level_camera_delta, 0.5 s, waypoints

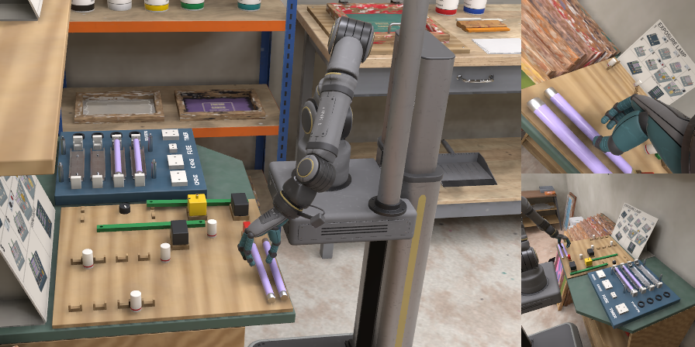R 45 925 1395, 0 100 0, -98 0 -20, 23, tips 13 22 105, 18 57 106, 3 57 106. Base. Camera 969, 2 46 89, 100 -5 0

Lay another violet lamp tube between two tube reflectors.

R500520500500500500500t500500500i500499500m500499500 B500500500
